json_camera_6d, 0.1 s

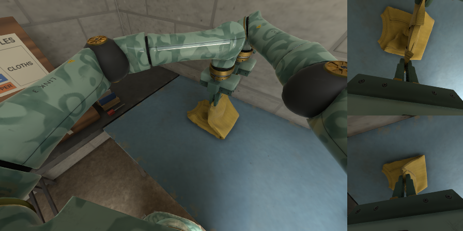R 243 -131 534, 2 68 74, 76 47 -45, 6. L 155 -53 467, 10 62 78, 77 44 -45, 7. Base. Camera 1298, 0 -65 -76
{"right": {"position": [0.243, -0.131, 0.534], "rotation": [0.647, -0.568, 0.508, 0.762, 0.467, -0.447], "gripper": 0.006}, "left": {"position": [0.155, -0.053, 0.467], "rotation": [0.627, -0.649, 0.431, 0.773, 0.445, -0.453], "gripper": 0.007}, "base": [0.000, 0.000, 0.000]}

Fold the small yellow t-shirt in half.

{"right": {"position": [0.243, -0.129, 0.536], "rotation": [0.647, -0.569, 0.507, 0.762, 0.467, -0.449], "gripper": 0.008}, "left": {"position": [0.153, -0.053, 0.468], "rotation": [0.626, -0.650, 0.431, 0.773, 0.445, -0.452], "gripper": 0.008}, "base": [0.000, 0.000, 0.000]}
